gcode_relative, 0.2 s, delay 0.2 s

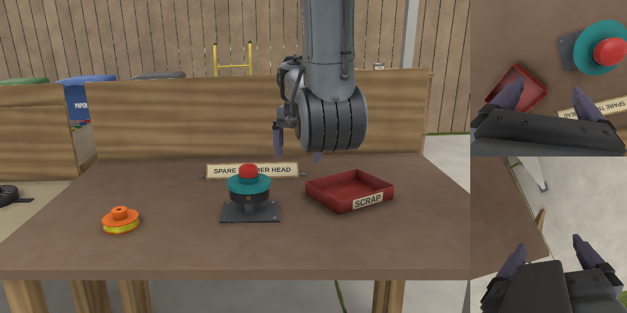R 315 -232 130, 0 0 -100, 0 -100 0, 94. L 360 302 150, 0 0 -100, 30 95 0, 94. Base. Camera -546 221 467, 91 25 -33, 24 -97 -5

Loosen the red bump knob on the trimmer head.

T2 G91 G1 X-16.5 Y35.5 Z11.8 A0.1 B-0.1 C-1.1 S94.0
